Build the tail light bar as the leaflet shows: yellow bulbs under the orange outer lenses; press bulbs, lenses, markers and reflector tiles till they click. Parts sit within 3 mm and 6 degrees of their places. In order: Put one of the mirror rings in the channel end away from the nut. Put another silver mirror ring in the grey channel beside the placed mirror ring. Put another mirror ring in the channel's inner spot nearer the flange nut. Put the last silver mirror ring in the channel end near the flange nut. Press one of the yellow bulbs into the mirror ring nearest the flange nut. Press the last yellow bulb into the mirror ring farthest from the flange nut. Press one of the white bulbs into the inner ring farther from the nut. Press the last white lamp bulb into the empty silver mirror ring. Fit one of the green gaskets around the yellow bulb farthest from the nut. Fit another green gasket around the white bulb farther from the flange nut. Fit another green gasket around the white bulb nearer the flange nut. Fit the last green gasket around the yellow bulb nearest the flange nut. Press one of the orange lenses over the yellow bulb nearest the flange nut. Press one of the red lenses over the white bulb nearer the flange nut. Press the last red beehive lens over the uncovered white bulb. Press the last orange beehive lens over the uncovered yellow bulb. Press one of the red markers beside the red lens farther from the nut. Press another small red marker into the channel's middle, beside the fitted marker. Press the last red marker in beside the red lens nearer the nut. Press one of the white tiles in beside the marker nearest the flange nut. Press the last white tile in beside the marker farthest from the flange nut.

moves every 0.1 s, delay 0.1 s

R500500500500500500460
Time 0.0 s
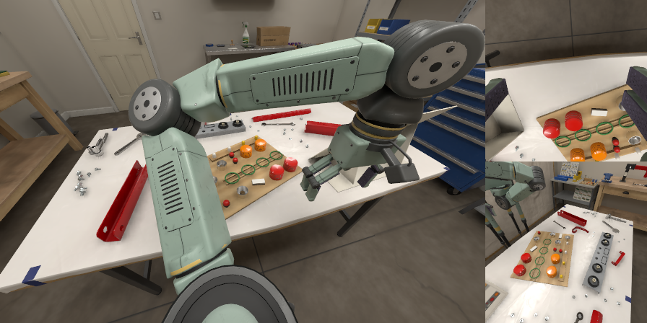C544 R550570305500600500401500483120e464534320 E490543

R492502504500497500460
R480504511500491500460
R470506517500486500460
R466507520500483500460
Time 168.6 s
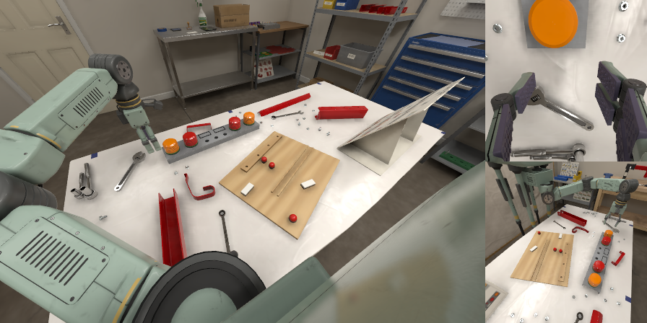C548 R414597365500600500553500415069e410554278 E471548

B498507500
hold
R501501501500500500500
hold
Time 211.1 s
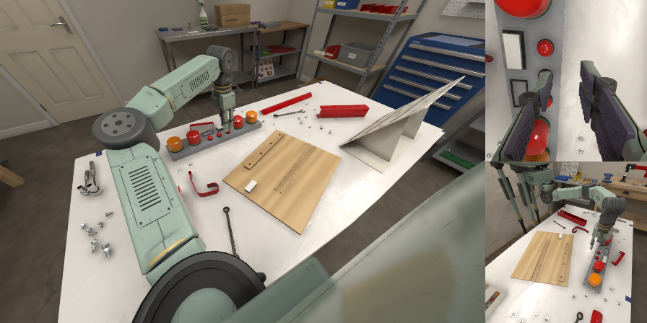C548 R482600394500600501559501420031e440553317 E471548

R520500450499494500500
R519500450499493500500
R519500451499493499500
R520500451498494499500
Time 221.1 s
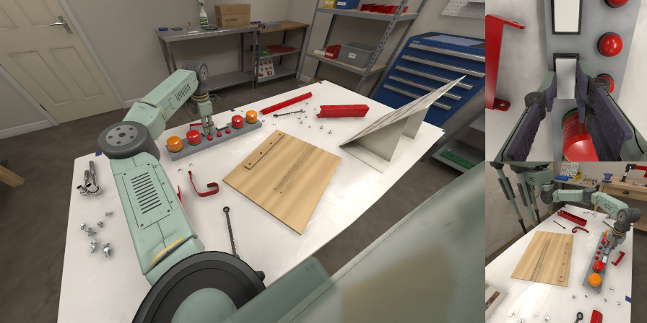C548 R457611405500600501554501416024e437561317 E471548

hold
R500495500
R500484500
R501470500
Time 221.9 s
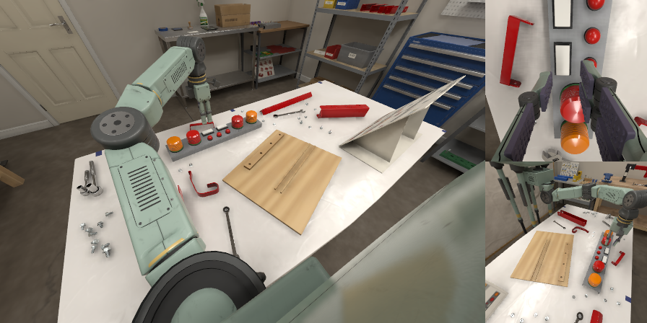C548 R458592403500600501553501416031e439553317 E471548

R512470463e480487479
R514478457
R516484453
R515488456
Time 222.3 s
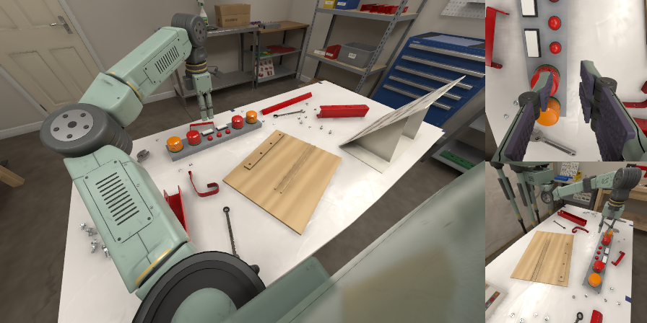C548 R464580386499600501553502416031e431546307 E471548

R514490460
R511492467
R508494475
R505497484
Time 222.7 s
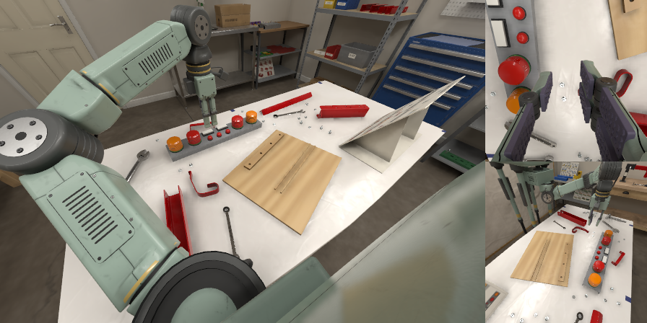C548 R469575370499600501553502415031e424542298 E471548

R503499493
hold
hold
R500501500
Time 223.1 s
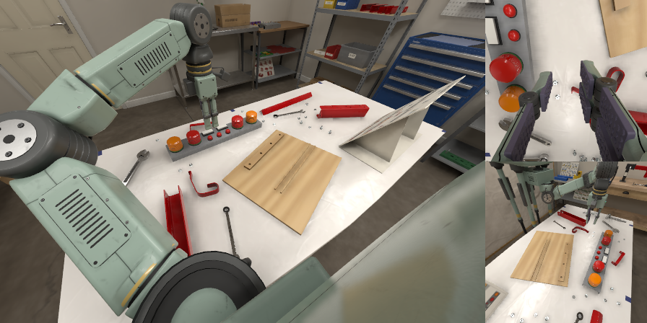C548 R470575367500600500554501416031e423542295 E471548

R500501500500500500540
R500500500500500500540
R500500500500500500540
R500500500500500500540
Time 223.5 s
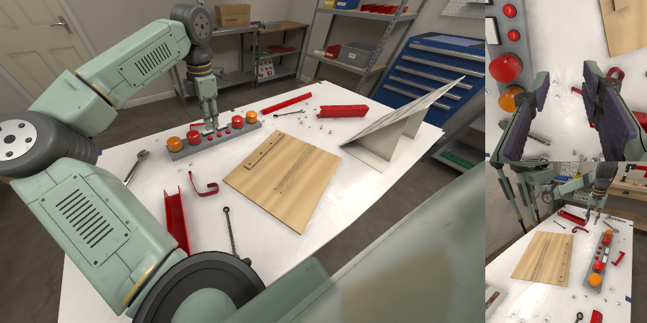C548 R470575367500600500554500416041e423542296 E471548

R500500500500500500540
R500500500500500500540
R500500500500500500540
R500500500500500500540
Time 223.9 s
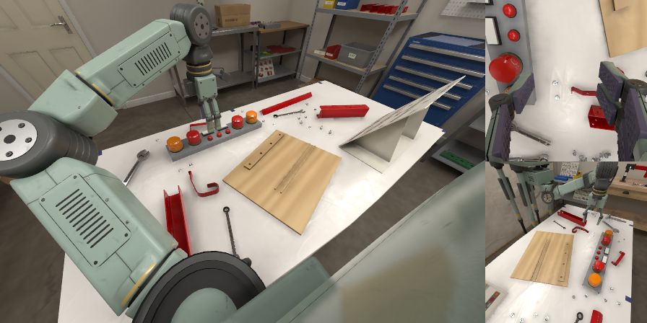C548 R470575367500600500553500416076e423542296 E471548

R500500500500500500539
hold
hold
hold
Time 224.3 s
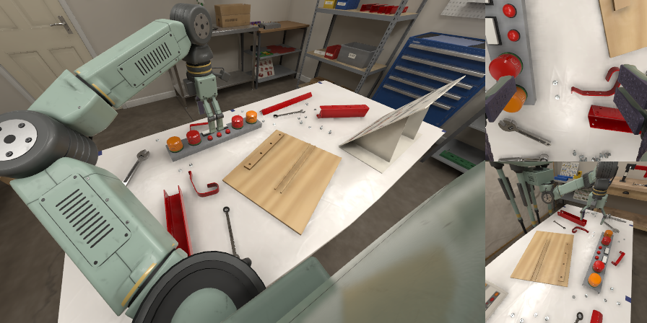C548 R470575367500600500553500416111e423542296 E471548

hold
hold
hold
hold
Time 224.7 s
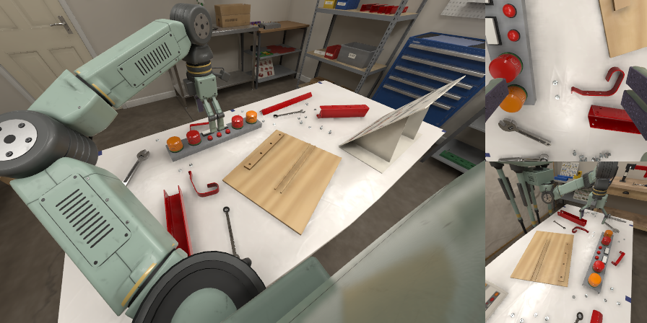C548 R470575367500600500553500416119e423542296 E471548

hold
hold
hold
hold
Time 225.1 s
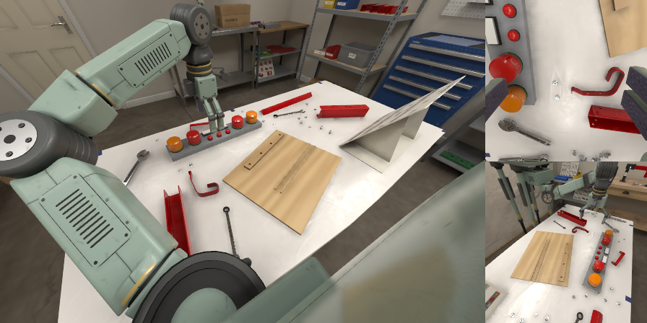C548 R470575367500600500553500416119e423542296 E471548

done
